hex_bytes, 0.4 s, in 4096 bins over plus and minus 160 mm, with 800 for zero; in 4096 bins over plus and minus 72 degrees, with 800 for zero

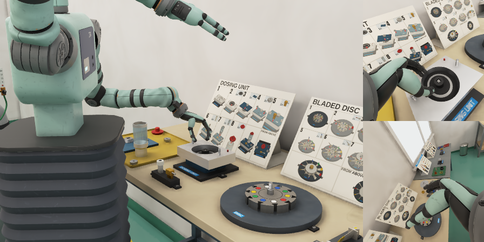R 71 64 1067, 61 43 67, 58 33 -74, 81, tips 13 -10 103, 18 89 104, 3 90 105. L 63 499 1512, 18 88 -44, -92 -1 -40, 38, tips 13 -15 104, 20 -65 105, 5 -66 105. Base. Camera 610, -1 27 96, 100 2 0

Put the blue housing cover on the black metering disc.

7FD7F77F98008008000008008008008008008008008008005529073FB8F57625C878280480E8008017E18058007ED801800800800
